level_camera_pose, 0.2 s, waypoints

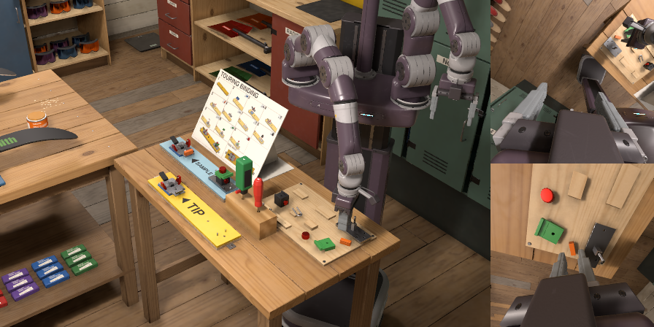R 314 1269 1596, -1 100 1, 44 0 90, 24. L 600 918 1650, 0 100 0, -92 0 39, 94. Base. Camera 1346, 0 55 84, 100 0 0
R578817649499600501544500590024 L650730663500600500408500539094 B500500500

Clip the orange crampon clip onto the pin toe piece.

R581824648500600500544500590024 B501500500
